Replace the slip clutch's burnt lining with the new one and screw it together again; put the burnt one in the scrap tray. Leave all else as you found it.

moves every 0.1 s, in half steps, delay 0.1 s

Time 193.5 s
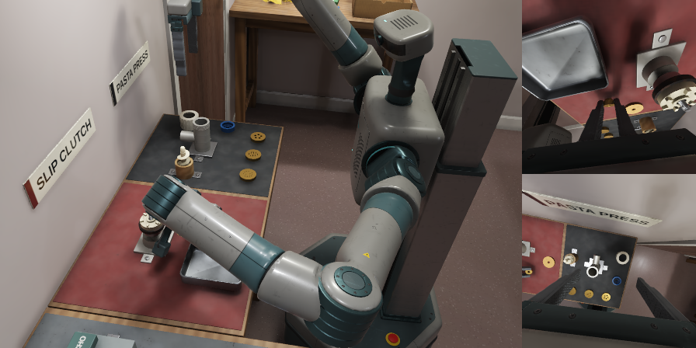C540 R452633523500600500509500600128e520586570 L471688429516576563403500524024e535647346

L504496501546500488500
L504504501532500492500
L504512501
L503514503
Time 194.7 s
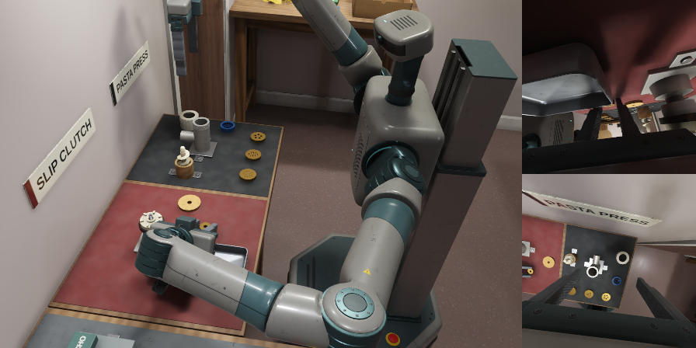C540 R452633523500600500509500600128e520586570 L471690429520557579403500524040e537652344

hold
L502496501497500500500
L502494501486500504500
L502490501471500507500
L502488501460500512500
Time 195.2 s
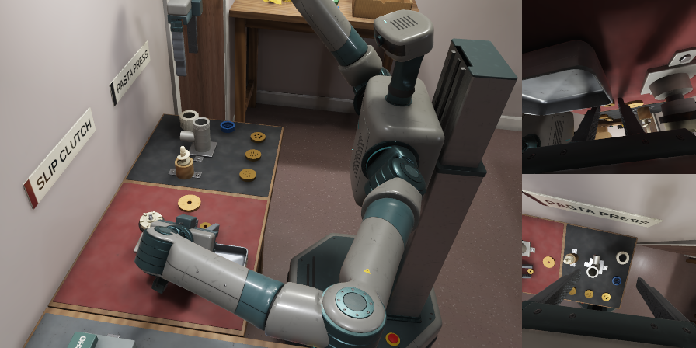C540 R452633523500600500509500600128e520586570 L471690429519562576403500525040e537651345

L502488501454500512500
L501488498454500512500
L501488498453500511500e478444524
L501488498454500512500e475440528
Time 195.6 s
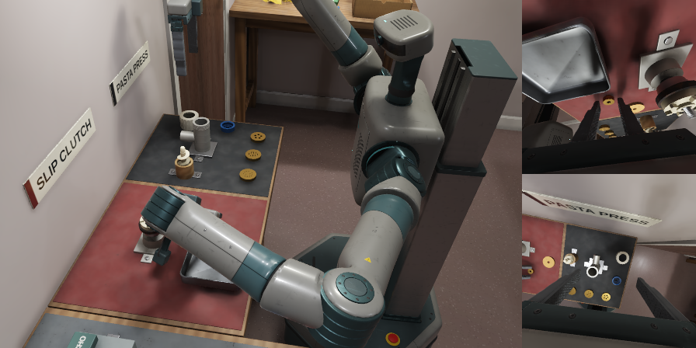C540 R452633523500600500509500600128e520586570 L471688429514581557403500524040e534644347

L503486500454500512500
L501486498454500512500
L501486498454500512500
L500488500454500512500
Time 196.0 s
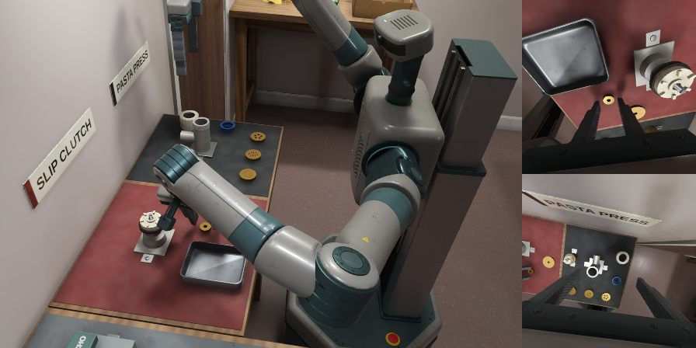C540 R452633523500600500509500600128e520586570 L471686428508594533403500524040e530634352

L500486500454500512500
L501486498454500512500
L501486498456500511500e470438550
L503490500468500508500e479454539
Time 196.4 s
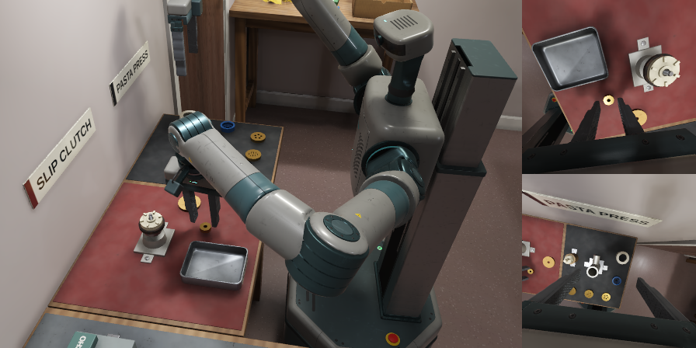C540 R452633523500600500509500600128e520586570 L471685428502600507403500524040e526624359

L502494501e488472524
hold
hold
hold
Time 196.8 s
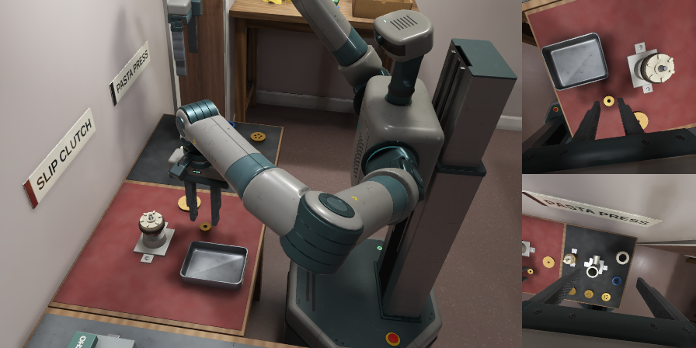C540 R452633523500600500509500600128e520586570 L471684428500600500403500524040e525620362

hold
L503472503
L502446501
L499412502
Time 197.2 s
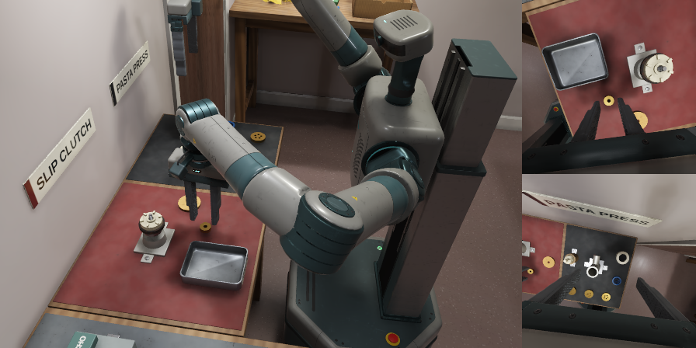C540 R452633523500600500509500600128e520586570 L471681428500600500403500524040e525619362

L491400498500500500525
L462414487
L429444477e474480533
L399474466e459490539
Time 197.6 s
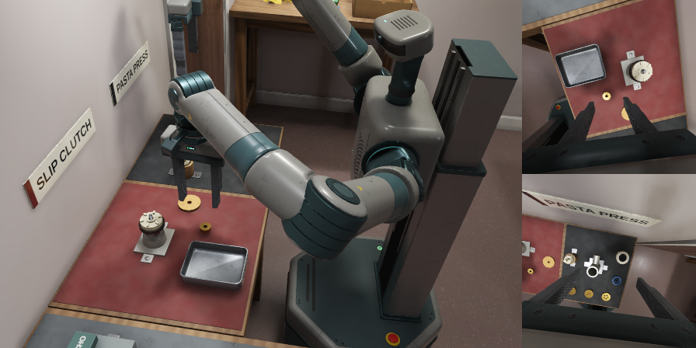C540 R452633523500600500509500600128e520586570 L465667426500600501403500525065e524614366

L383490460e449498544
L390498461e448504543
L408500467
L442500479
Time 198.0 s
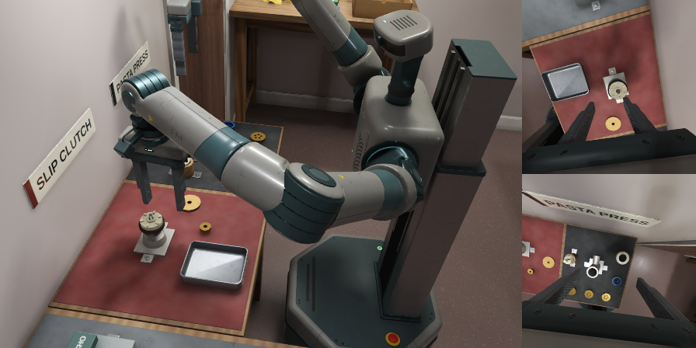C540 R452633523500600500509500600128e520586570 L447666420501600501403501524065e516614373

L472506490
L491530498
L499552502
L502558501
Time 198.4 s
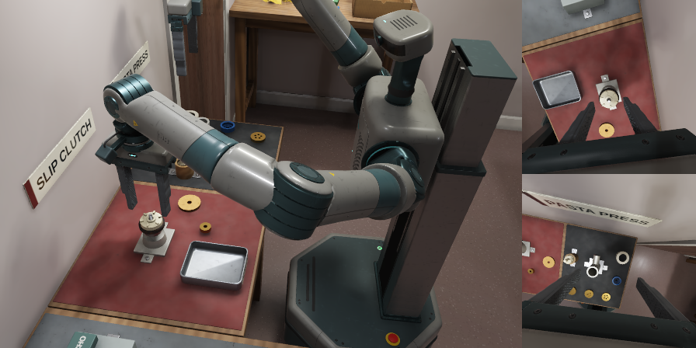C540 R452633523500600500509500600128e520586570 L443670418500600500403500524065e514616373

L502548501
L503528503
hold
L503500503
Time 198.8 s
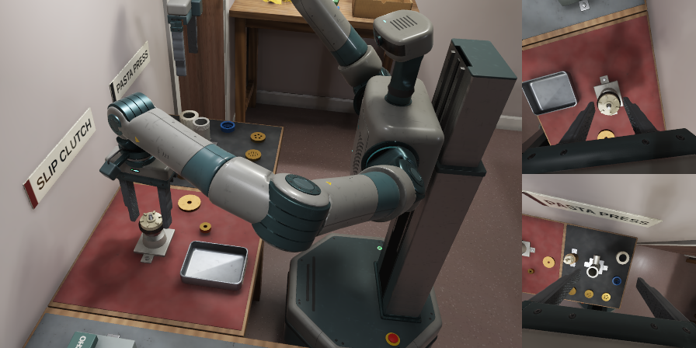C540 R452633523500600500509500600128e520586570 L443677418500600500403500525065e514619371

hold
hold
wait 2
L503498503500500500473
hold
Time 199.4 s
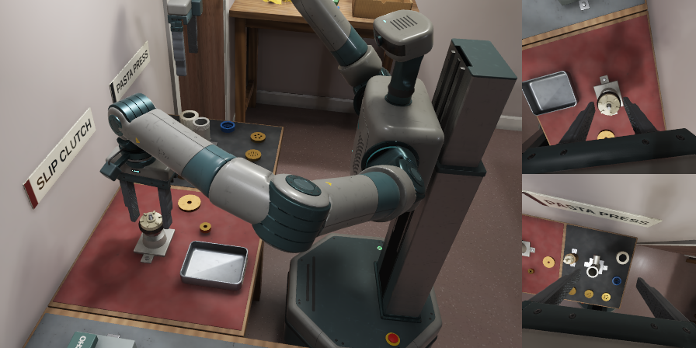C540 R452633523500600500509500600128e520586570 L443677418500600500403500525060e514619371

hold
L502498501
L502484501500500500491
L502464501e496482515
L502448501e499474517
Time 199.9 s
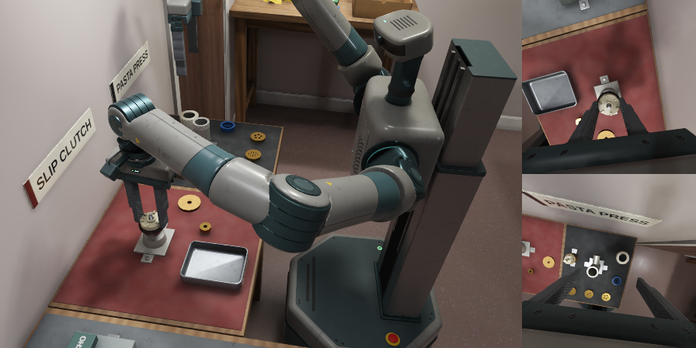C540 R452633523500600500509500600128e520586570 L443676418500600500403500525046e514619372

L503448503
L503462503
L503478500
L503490484
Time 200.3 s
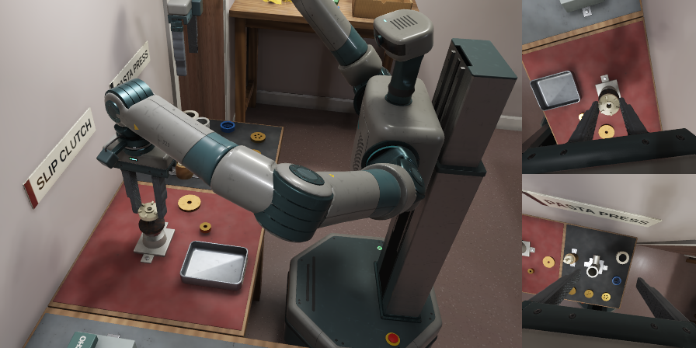C540 R452633523500600500509500600128e520586570 L443668418500600500403500525046e514615374

L505496458
L509496425
L511498396
L514506380e535528453
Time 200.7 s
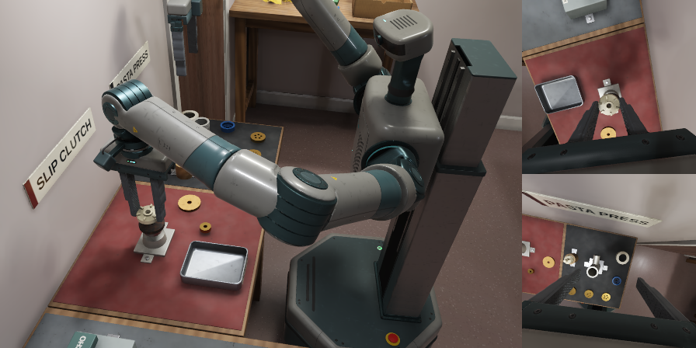C540 R452633523500600500509500600128e520586570 L444668410500600501403500525046e518618368

L515520376e536532452
L513546395
L509574428
L506594461
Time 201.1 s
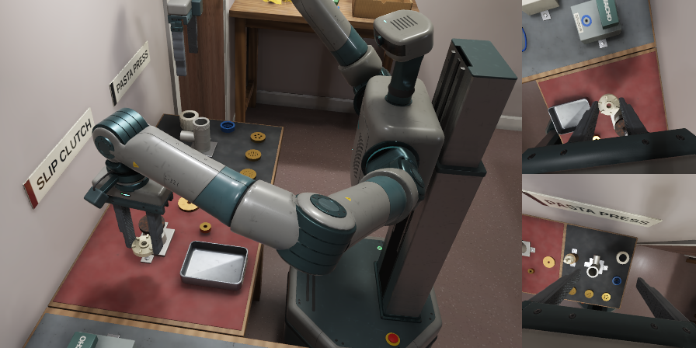C540 R452633523500600500509500600128e520586570 L445672391500600501403500525046e524624360

L503602484
L503588497e500536484
L504566501
L503538503
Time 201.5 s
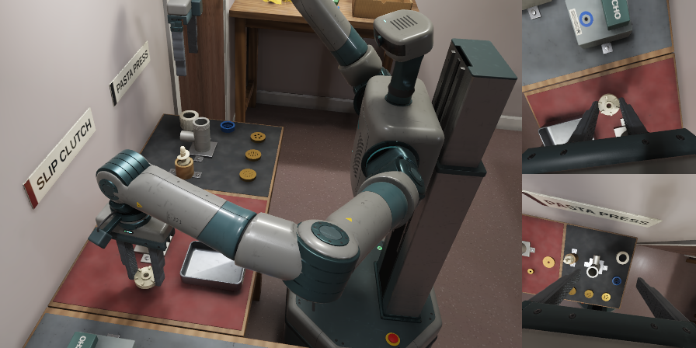C540 R452633523500600500509500600128e520586570 L446689387500600500403500525046e525631356

L503518503
hold
hold
hold
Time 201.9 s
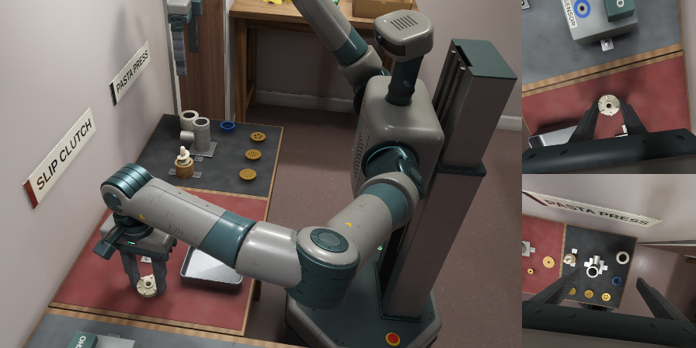C540 R452633523500600500509500600128e520586570 L446693387500600500403500525046e525632356

L502498501500500500512
hold
hold
hold
L503482503
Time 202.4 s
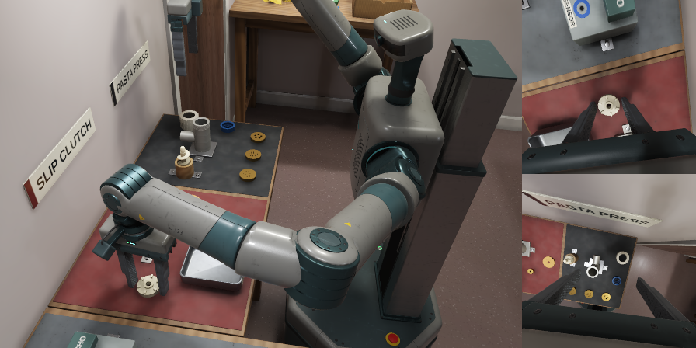C540 R452633523500600500509500600128e520586570 L446693387500600500403500525058e525632356

L503458503
L502424501
L502392501e493454525
L501378511500500500514
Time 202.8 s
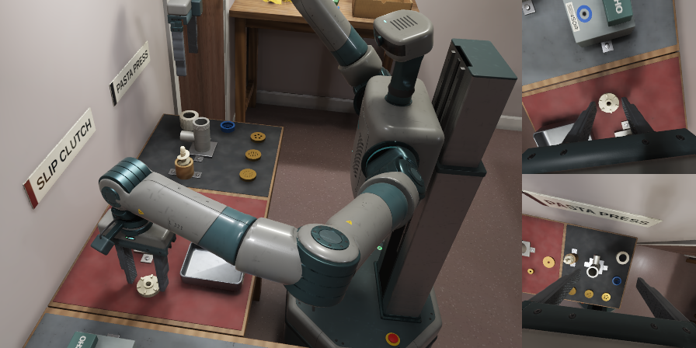C540 R452633523500600500509500600128e520586570 L446685387500600501403500525058e525629357

L500380528
L498408560
L493444595
L491476623e458462556
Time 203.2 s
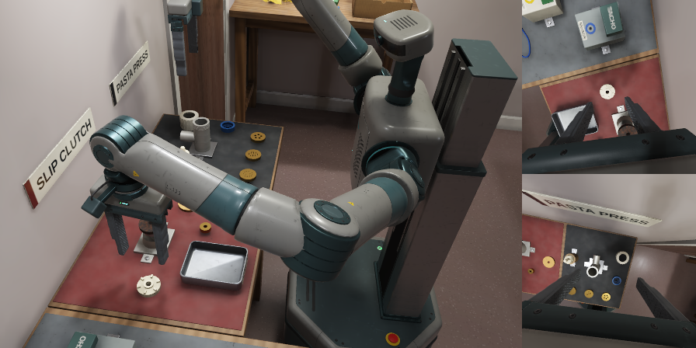C540 R452633523500600500509500600128e520586570 L445667393500600501403500525072e522620364

L491492636e454464561
L492496622
L496498592
L499502553
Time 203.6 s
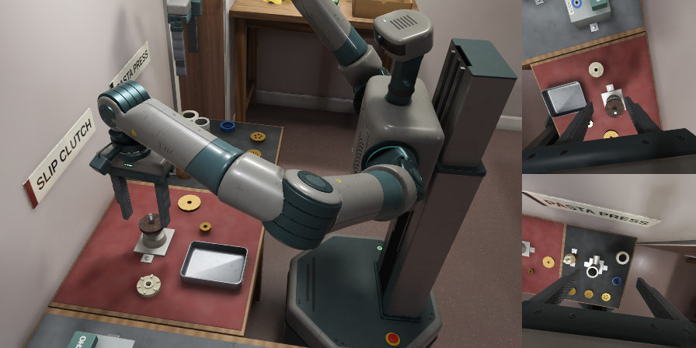C540 R452633523500600500509500600128e520586570 L443666414500600500403500525072e515615373

L500508526
L502526510
L502552504
L502566501
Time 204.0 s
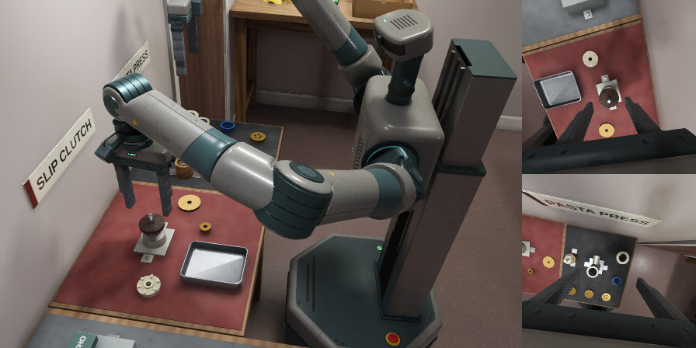C540 R452633523500600500509500600128e520586570 L443668418500600500403500525072e514616373

L502562501
L503542500e497514495
L503520503e497504500
hold
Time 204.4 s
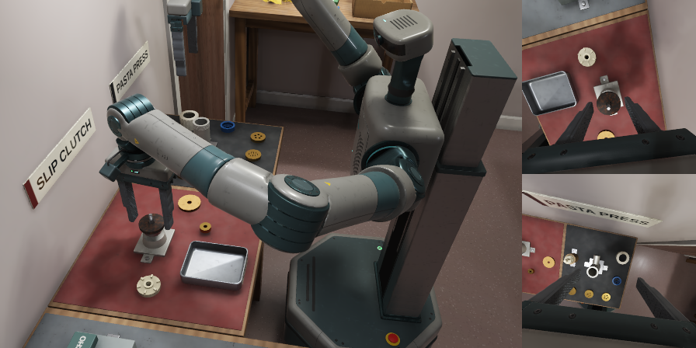C540 R452633523500600500509500600128e520586570 L443678418500600500403500525072e514620371

hold
hold
hold
L502498501500500500473
hold
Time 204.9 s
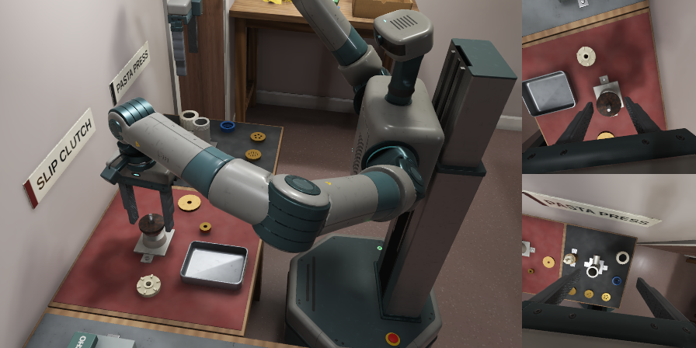C540 R452633523500600500509500600128e520586570 L443679418500600501403500525072e514619371

hold
hold
L503486503
L503466503
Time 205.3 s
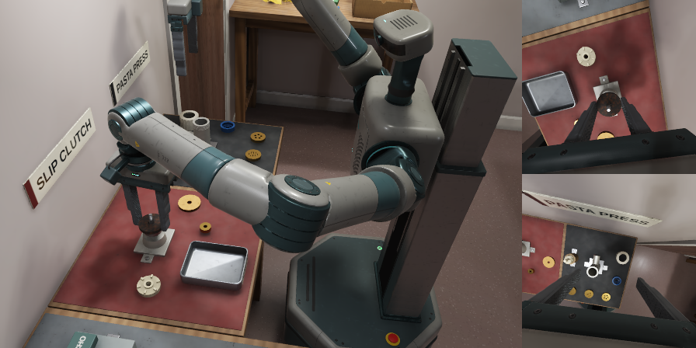C540 R452633523500600500509500600128e520586570 L443679418500600501403500525054e514619371

L503446503
L502436501
L502444501
L502464501
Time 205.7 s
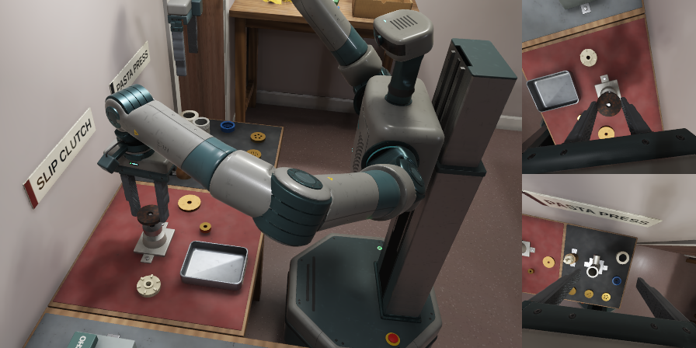C540 R452633523500600500509500600128e520586570 L443670418500600501403500525054e514616373

L504484501
L510494498
L526496490
L552496477
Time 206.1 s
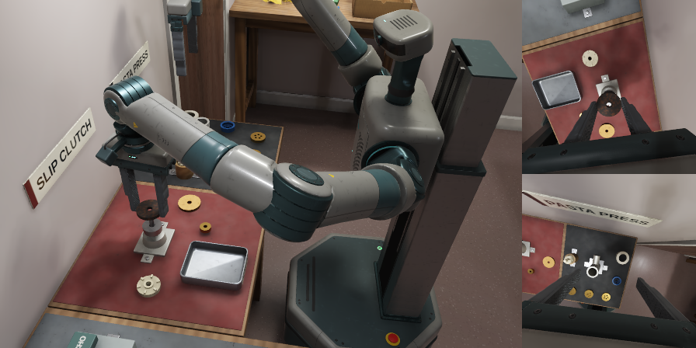C540 R452633523500600500509500600128e520586570 L444668418500600500403500525054e515616373

L578496463e558510444
L597498452
L608508448
L611526448498500499500
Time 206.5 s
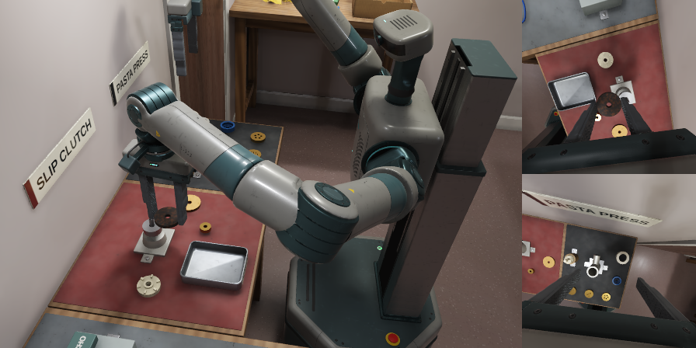C540 R452633523500600500509500600128e520586570 L458668411499600501403499525054e526619362

L607548450
L600566452
L581568463e561562444
L556554475e540546463
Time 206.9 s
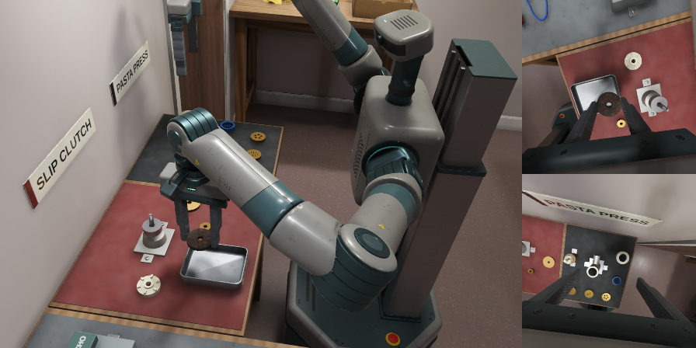C540 R452633523500600500509500600128e520586570 L475678402499600500403499524054e539630349

L529534490
hold
hold
hold
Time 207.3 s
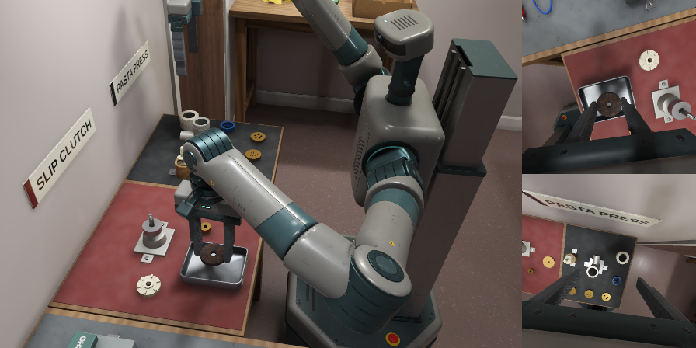C540 R452633523500600500509500600128e520586570 L478682401500600500403500525054e541633347

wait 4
L502496501
hold
hold
L507508501
L510522500
